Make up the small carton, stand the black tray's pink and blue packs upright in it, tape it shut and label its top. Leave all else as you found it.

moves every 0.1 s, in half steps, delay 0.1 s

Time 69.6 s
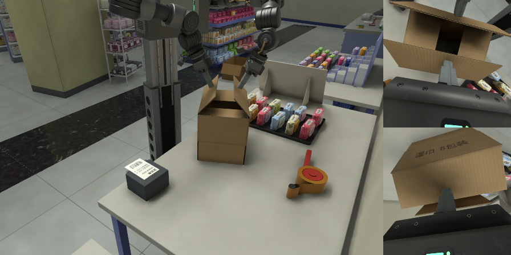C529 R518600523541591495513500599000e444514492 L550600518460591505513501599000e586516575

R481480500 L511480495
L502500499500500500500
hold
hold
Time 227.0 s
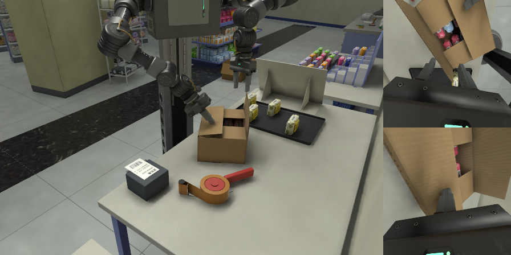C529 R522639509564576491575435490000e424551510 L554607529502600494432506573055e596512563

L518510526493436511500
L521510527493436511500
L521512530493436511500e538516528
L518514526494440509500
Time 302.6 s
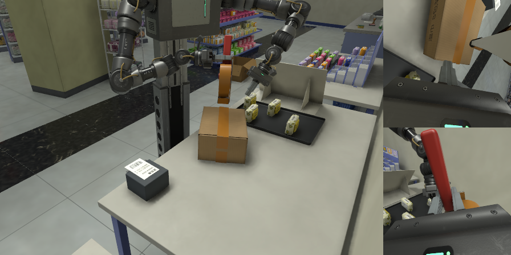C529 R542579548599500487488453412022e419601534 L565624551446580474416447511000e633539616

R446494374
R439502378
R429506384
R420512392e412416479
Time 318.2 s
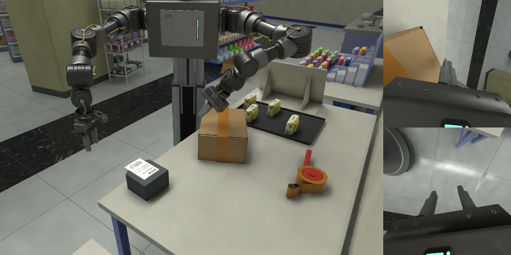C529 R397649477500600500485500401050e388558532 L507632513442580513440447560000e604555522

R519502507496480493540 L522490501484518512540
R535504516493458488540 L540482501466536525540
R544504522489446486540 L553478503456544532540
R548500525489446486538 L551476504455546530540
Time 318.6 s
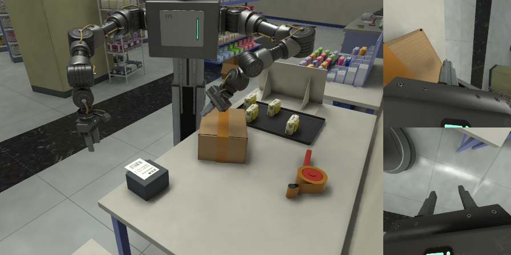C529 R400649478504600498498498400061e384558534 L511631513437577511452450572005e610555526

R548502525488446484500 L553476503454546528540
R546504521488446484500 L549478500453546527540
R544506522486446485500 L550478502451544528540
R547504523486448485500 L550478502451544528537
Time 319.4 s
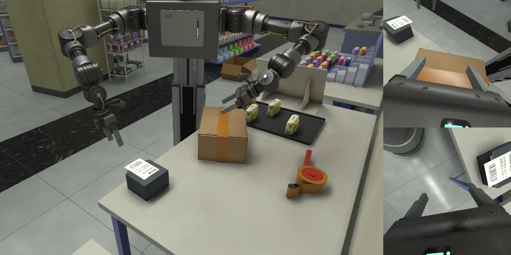C529 R420651487528596491564475427099e371560542 L532621514419557512519506598099e630553547

R551504525478448488500e486500511 L550480502445542522500
R552504527478450488500e489504509 L553482503444540520500
R553502526478450488500 L553484503444538520500
R554504528476450487500 L551488504443538518500
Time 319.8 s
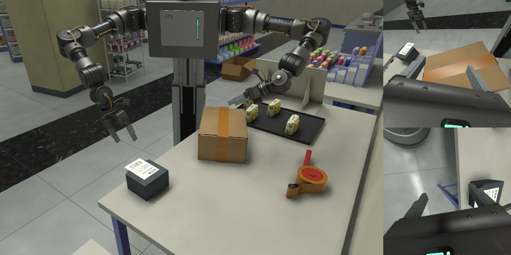C529 R430652493539592490582461459099e369561544 L543617515415550516541544579099e634551553

R553504526473452486500 L551492504442536517500
R553504529471454487500 L551498504440536518500
R556504529469454488500 L551504504440534518500
R556502529468454487500 L549510503440532518500
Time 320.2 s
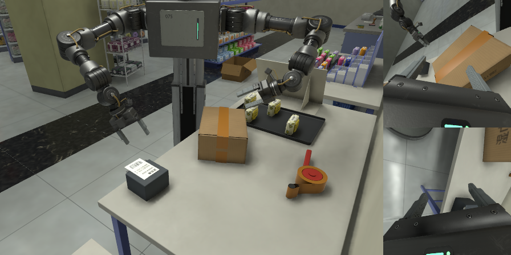C529 R442652499551585489586449501099e367565546 L555616515413546519550578537099e637549559

R558504530467456485500 L548520501438532517500
R557504528466458486500 L543526502438532517500e500496500
R557504528463460485500 L536532501438530517500
R557502528462460484500 L531536500438528517500
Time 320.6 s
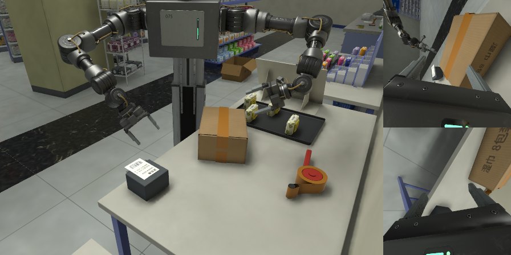C529 R453653504561578488577446534099e367569547 L563619516412544519544590497099e638549560

R556502529460462485500 L527542502437528515500
R557502528459464483500e507530507 L522542501435526516500
R558504530458466481500 L517544501436524518500e496526498
R557502528457468480500 L513544502436524518500e495530496
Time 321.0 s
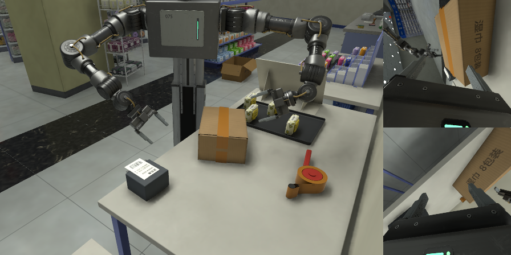C529 R465654510574565485555454570099e368576549 L569628516410541516527580446099e637552558

R558502530457470480500 L510546501435524516500e493528488
R556502527454472479500 L507542500433522517500
R557504528454472479500 L506544501434522519500
R557504528456474478500 L503544501436522518500
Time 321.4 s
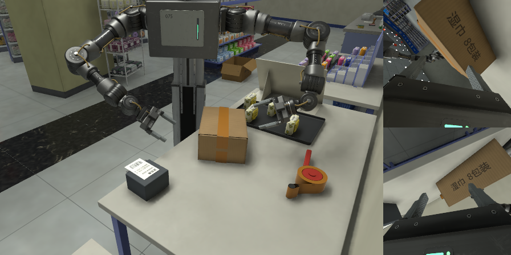C529 R477654516586549484532473591099e371586552 L571637516408537514507549413099e635558556

R560504529458476477500 L502544499436522518500
R562508528461480479500 L500548500439520519500
R574516532473486486500 L498572501455514514500
R582522534486494492500 L497592502475508508500
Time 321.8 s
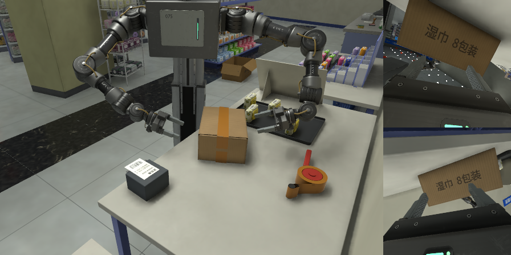C529 R489656522594532487515496599099e379596553 L571646516406530513489508401099e631569553

R562520525495498496500 L497576502490502504500
R532512511 L498542501
R507506500 L498512501
L497502502499500498500
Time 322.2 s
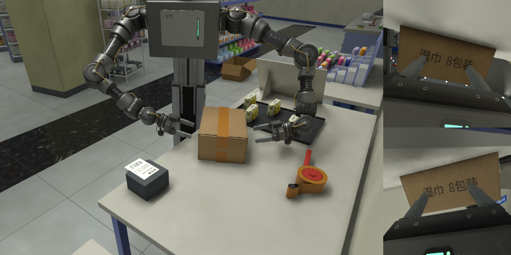C529 R500659526595529488513500599099e386601553 L571659516405529513487500401099e626579552

hold
hold
hold
hold
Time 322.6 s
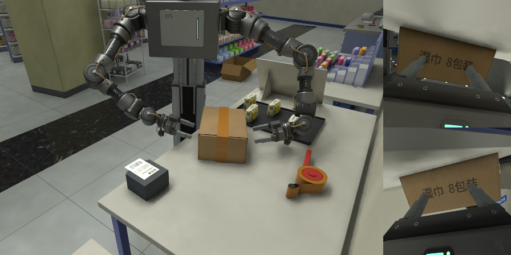C529 R500659526595529488513500599099e386601553 L571659516405529513487500401099e627578552

R527500498 L473500505
R553500495 L447500509
R556498496 L446500507
R537500496 L465500505
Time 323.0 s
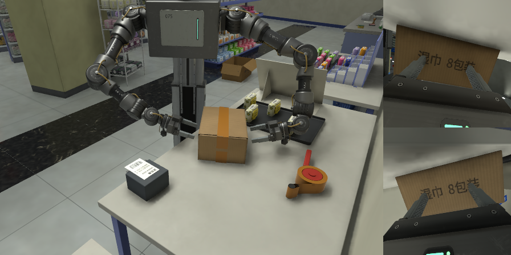C529 R506659525595529488513500599099e392603551 L564659517405529513487500401099e626578551

R524500497 L476500503
R522500498 L479498504
L479498504
R522498498 L479498504
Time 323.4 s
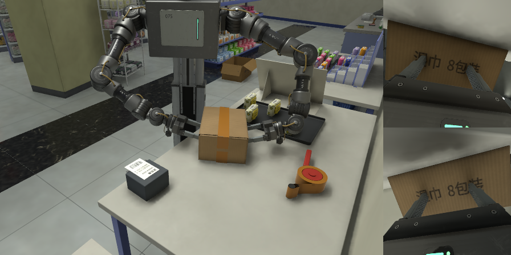C529 R509659525595529488513500599099e393603551 L562659518405530512487500401099e626577550

R522488498498500497500 L478488502501502506500
R522476498499500494500 L478476502502502511500
R522474498498500492500 L478478502
R521474499 L477482505
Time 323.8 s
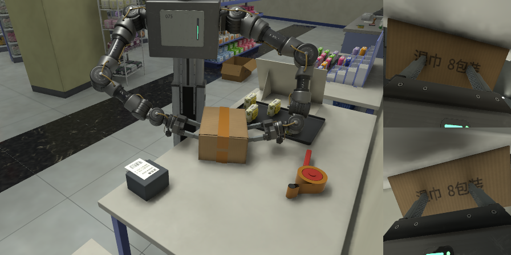C529 R509659524595529488513499599099e393603551 L562657517405528512487500401099e627577551

hold
hold
hold
hold
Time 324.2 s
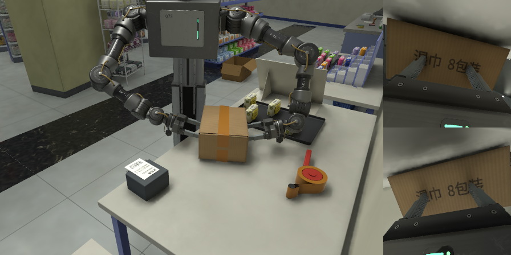C529 R509658525595528488513500599099e392603551 L562657518405528512487500401099e627576551

R522450501503502482500e504504500 L476458503508502516500
R520416502508506467500e494508509 L472424503517502527500
R517406504516508462500 L469416503527502528500
R513422506525510468500 L464430503534502521500
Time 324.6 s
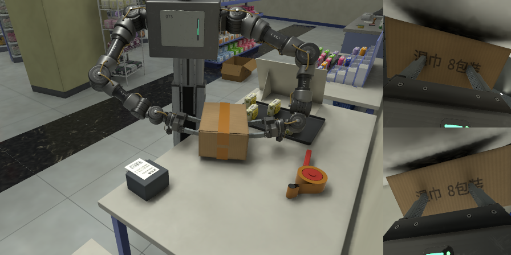C529 R509649525598518487514494599099e389603552 L561648517403517515486506401099e629576553

R513436506531512474500 L464444503537502515500
R512442504532514476500 L465450500539502509500
R512450504534514479500 L465460500538504505500
R510458505536512482500 L463466501538504500500
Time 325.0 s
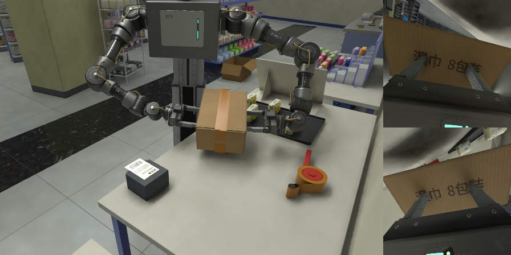C529 R508641526599506484517474595099e386605556 L559639517402506519483527405099e629577554

R510462505537512484500 L463470501538504498500
R509464504538512486500 L463470501539506495500
R512466504538510486500 L463472501539506495500
R510466505537510487500 L464470503537506496500
